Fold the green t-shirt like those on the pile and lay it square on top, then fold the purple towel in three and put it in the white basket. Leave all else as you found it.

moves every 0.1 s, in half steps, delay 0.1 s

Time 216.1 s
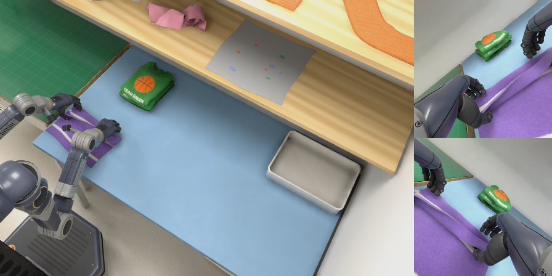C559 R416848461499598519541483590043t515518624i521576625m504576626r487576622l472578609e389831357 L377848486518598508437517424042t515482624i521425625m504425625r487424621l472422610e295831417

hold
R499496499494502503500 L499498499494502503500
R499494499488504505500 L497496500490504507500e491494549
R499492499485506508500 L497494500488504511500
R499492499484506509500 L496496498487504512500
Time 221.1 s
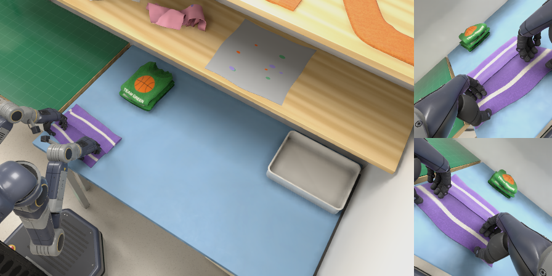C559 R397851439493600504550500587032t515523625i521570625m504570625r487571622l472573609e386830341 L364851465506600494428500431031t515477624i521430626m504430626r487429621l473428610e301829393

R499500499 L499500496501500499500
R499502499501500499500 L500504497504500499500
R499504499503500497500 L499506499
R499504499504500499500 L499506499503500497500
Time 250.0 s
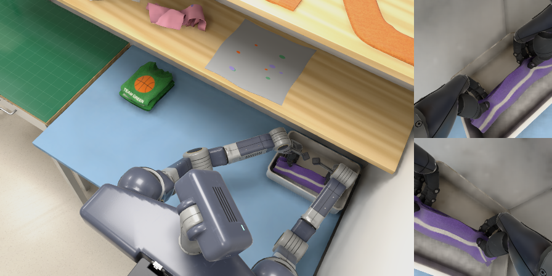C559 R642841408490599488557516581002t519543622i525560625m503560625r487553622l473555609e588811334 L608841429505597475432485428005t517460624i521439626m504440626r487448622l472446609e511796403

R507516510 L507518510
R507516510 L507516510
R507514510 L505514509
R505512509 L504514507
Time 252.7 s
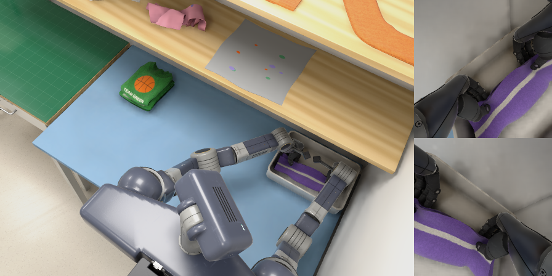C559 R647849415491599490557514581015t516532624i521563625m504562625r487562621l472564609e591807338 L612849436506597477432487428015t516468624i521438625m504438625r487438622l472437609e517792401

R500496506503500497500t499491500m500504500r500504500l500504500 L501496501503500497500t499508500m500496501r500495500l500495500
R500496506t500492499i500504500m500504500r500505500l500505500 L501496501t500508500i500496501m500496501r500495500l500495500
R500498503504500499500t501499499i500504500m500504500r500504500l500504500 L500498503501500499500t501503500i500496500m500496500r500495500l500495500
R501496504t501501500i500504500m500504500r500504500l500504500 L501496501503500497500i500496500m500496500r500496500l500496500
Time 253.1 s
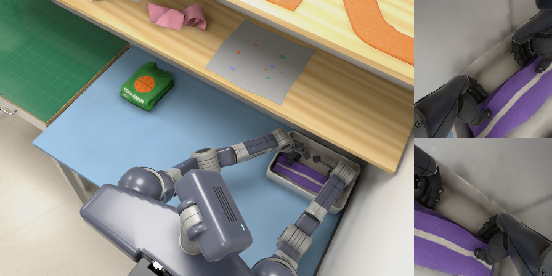C559 R647849417492599492557511581033t514520624i521568625m504568625r487568621l472570609e591806338 L613849437508597478432489428031t514478624i521432625m504432626r487432622l472430609e517792401

R501496504501500499500t501500500i500505500m500505500r500505500l500505500 L501496501t500501500i500496500m500496500r500496500l500496500
R500496506503498497500 L500496503503500497500i500496500m500496500r500496500l500496500
R498498504t500498500i500504500m500503500r500504500l500504500 L501496501t500503500i500496500m500496500r500496500l500496500
R500496503503500497500m500502500 L499498501501500499500
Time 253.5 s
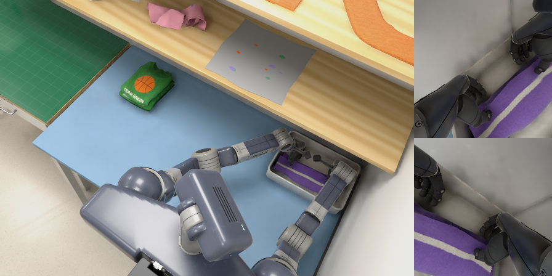C559 R648848418494600494557509582039t515519624i521574625m504574625r487574622l472576609e591806338 L615848438509598480431492428038t515480624i521427625m504427626r487426622l472424609e517792400

R501496504 L501496501503500497500
R501498504503500497500 L500498503
R501496504 L500496503501500499500
R499492501 L500492500
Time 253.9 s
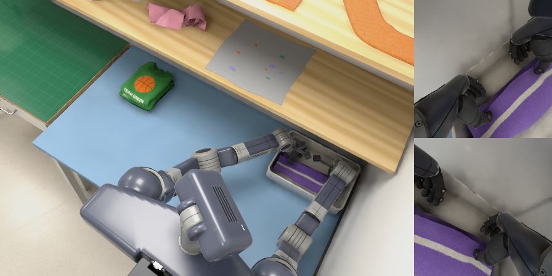C559 R649848419495600496557506582043t515518624i521576625m504576625r487576622l472578609e591806338 L615848439511598482431494427043t515482624i521424625m504424626r487424622l472422609e518791400

R497486500 L499488499
R496480498 L496480498
R496474496 L494474497
R496468496 L492468494
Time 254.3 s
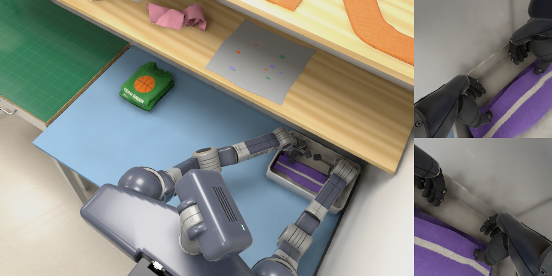C559 R649846420495600496557506582043t515518624i521576625m504576625r487576622l472578609e591806338 L616846439511598482431494427043t515482624i521424625m504424626r487424622l472422609e518791401

R495464494 L492464491
R490462492 L492462491
R489460491 L489462491
R489462488 L489462488
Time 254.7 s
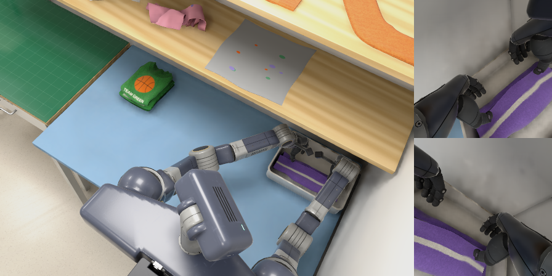C559 R648839419496600496557506582043t515518624i521576625m504576625r487576622l472578609e591806338 L615839438511598482431494427043t515482624i521424625m504424626r487424622l472422609e515791403

R489466488 L489466488
R491474490 L489474488
R492480491 L491480490
R493488493 L493488495
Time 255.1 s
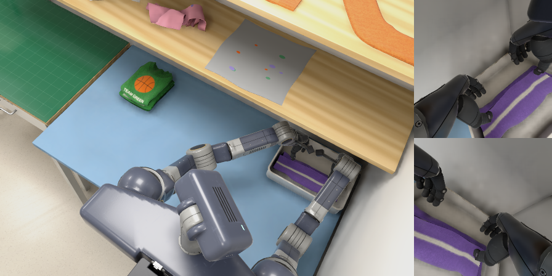C559 R646832416496600496557506582043t515518624i521576625m504576625r487576622l472578609e591806338 L613832435511598482431494427043t515482624i521424625m504424626r487424622l472422609e513792404

hold
hold
hold
hold
L497498497501500499500
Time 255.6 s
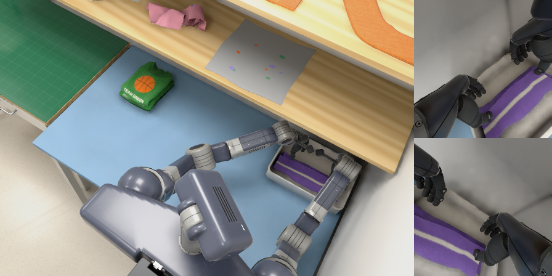C559 R646830416495600496557506582043t515518624i521576625m504576625r487576622l472578609e590806338 L612830435511598482431494427043t515482624i521424625m504424626r487424622l472422609e513792405

hold
L499498499
hold
hold
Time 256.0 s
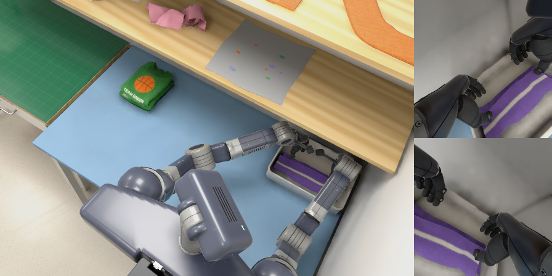C559 R646830416495600496557506582043t515518624i521576625m504576625r487576622l472578609e590806338 L612830435511598482431495427043t515482624i521424625m504424626r487424622l472422609e513792405

hold
R493492493503500497500t500497500i500502500m500503500r500503500l500503500 L492492494501500499500t500502500i500497500m500497500r500497500l500497500e493498507
R489486488506500497500t500496500i500504500m500504500r500504500l500504500 L486486488503500497500t500503500m500496500r500496500l500496500
R485480484506500497500t500495500i500505500m500505500r500505500l500504500 L482482484506500497500t500505500i500496500m500495500r500495500l500495500
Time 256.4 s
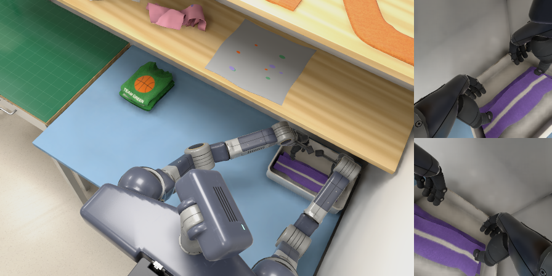C559 R645829415496600498557504582045t515517624i521577625m504577625r487578622l472580609e590807338 L612829434512598483431496427045t515483624i521423625m504423626r487422622l472420609e512792405

R482478481504500496500l500503500 L478480482506500497500i500497500r500497500
R480478478504500496500t500495500i500504500m500504500r501504500l500504500 L475480479506500497500t500505500i500495500m500496500r500496500l501497500
R478480476507500496500 L473478479507500496500i500497500l500497500
R479480474507502496500t500495500i500505500m500505500r500505500l501502500 L471478477507500496500t500505500i500495500m500495500r500495500l500495500
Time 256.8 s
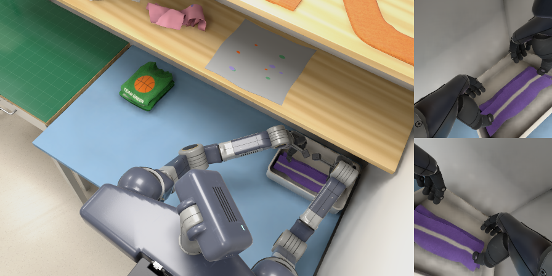C559 R642825411499600502557499582056t515511624i521582625m504583625r488583622l472585609e587811334 L607825431514598488431501427056t515489624i521418625m504418626r487417622l472415609e507796406

R476480471504502496500i500503500m500503500r500503500l501503500 L469480474507500499500i500497500m500497500r500497500l500497500
R473482468504500496500t500495500i500505500m500505500r500505500 L464484473507500499500t501505500i500495500m500495500r500495500l501498500
R471488465506498497500t500497500i500503500m500503500r500503500l500503499 L460488471507500499500l500498499
R469490463506500497500t500495500i500505500m500505500r500505500l500505498 L459490470506500497500t500505500i500495500m500495500r500495500l500495498
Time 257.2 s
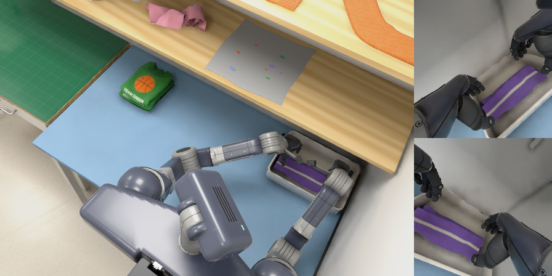C559 R636821405503600507557493582066t515506624i521587625m504588625r488588622l473589609e583816330 L600821425516598494432507427066t515494624i521413625m504413626r487412622l473410609e501801406

R468490462504500496500i500503500m500503500r500503500l500504499 L458492468506500497500l500497499e468520497
R464492460504500496500t500494500i500505500m500505500r500505500l499507498 L452492468507500499500t500505500i500495500m500495500r500495500l499493498
R462494459504500496500t500497500i500503500m500503500r500503500 L449492468507500499500
R461494457504500496500t500495500i500505500m500505500r500505500l500505498 L446494468506500500500t500505500i500495500m500495500r500495500l500494498
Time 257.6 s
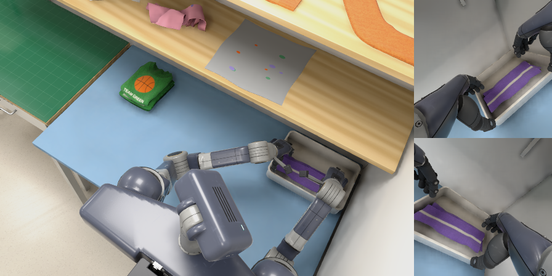C559 R629820396506599511557488581077t515501624i521593625m504593625r488593622l472594608e578822323 L591819419518598499432512428077t515499624i521407626m504407626r487407622l472407608e493806405

R461494457504500496500 L446494468506500500500t500504500
R461494454503500497500t501495500i500505500m500505500r500505500l500505498 L445494466506500500500t500505500i500495500m500495500r501495500l500495498
R461494454503500497500 L442496466506500500500t500504500i500496500
R460496456t500495500i500505500m500505500r500505500l500504498 L442496469506500500500t500505500i500496500m500495500r500495500l500497498e464522484
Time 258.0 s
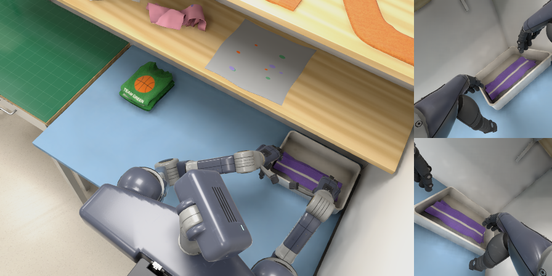C559 R621818387509599515557483581088t515495624i521598625m504598625r488598622l472598606e572827315 L579818412519598504432516428088t515505624i521401626m504402626r488401622l472401605e485813401

R460496456501500499500 L445496469506500500500i500497500m500496500r500496500l500497498
R461496457503500497500t500496499i500504499m500505500r500505500l500504498 L445498469504498502500t500504499i500496499m500495499r500495500l500495498
R462498459t500497499m500504500r500504500l500503498 L446498471504498502500t500503499i500497499m501496500r500496500l499494497
R466498460501500499500t500497499i500503499m500504500r500504500l500503498 L449498474504500502500t500503499i500498499m501497500
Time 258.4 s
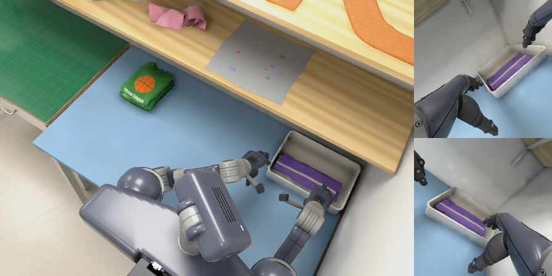C559 R613818377511598517556480580096t515491624i521603625m504603625r487604622l472602603e565830306 L567818405519598508433519428096t515510624i521396625m503396625r488395622l473398604e477818395

R469500463 L453500475504500502500m500498500
R470500467 L457500477
R474500472499500499500 L464498481501500501500e478510479
R485498484 L479498489e488504492
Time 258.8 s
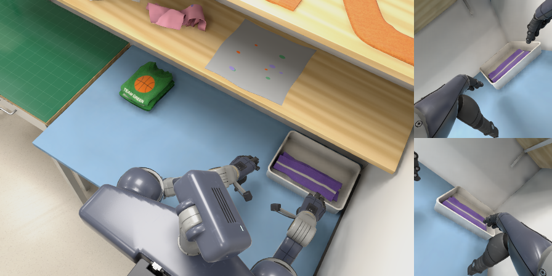C559 R606818370512598517556479580096t515488623i521606624m504606625r487607622l473602604e560831298 L557817400519598511433521428096t515512623i521399626m504394625r488393622l472395602e471823388

R495498494 L493500495e497500500
hold
R500500500
hold
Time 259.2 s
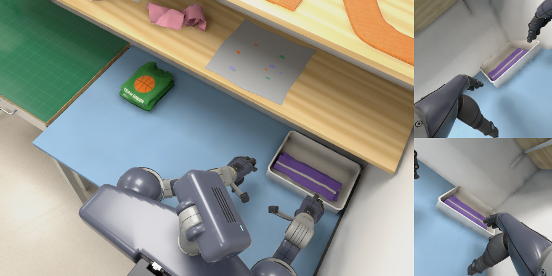C559 R605818368512598517556479580096t515488623i521606624m504606625r487607622l473602604e558831296 L555817400518598511433521429096t515512623i521399626m504394625r488393622l472395602e469824387

hold
hold
hold
hold
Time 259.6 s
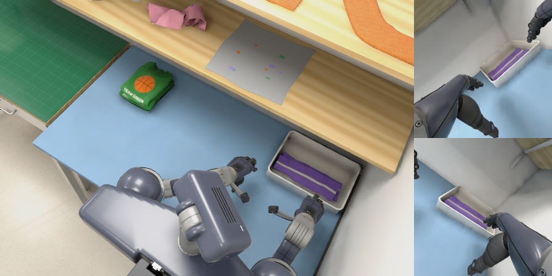C559 R605818368512598517556479580096t515488623i521606624m504606625r487607622l473602604e558831296 L555817399518598511433520429096t515512623i521399626m504394625r488393622l472395602e469824387

hold
hold
hold
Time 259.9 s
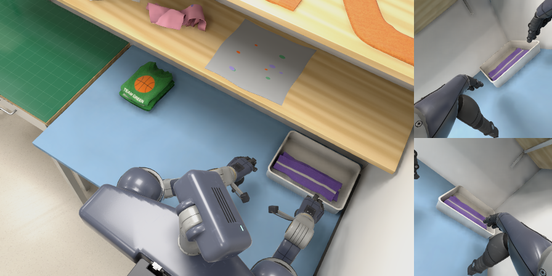C559 R605818368512598517556479580096t515488623i521606624m504606625r487607622l473602604e558831296 L555817400518598511433520429096t515512623i521399626m504394625r488393622l472395602e469824387

hold
hold
hold
hold
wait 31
done
